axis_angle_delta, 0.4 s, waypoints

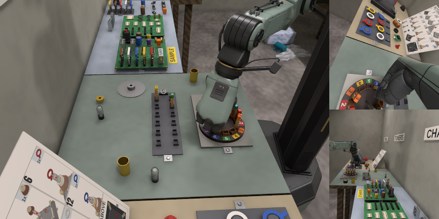R 373 443 63, 1 -34 -94, 35 88 -32, 0, tips 27 28 150, 26 50 138, 7 43 87, -13 42 77. Camera 454 967 572, 9 -74 -66, -99 -12 1

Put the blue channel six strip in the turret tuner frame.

position: 0.0 0.0 -0.1; gripper: 2.1; thumb: 1.0 -2.3 -0.2; index: 0.1 0.1 0.1; middle: 0.0 0.1 0.0; ring: 0.0 0.0 0.0
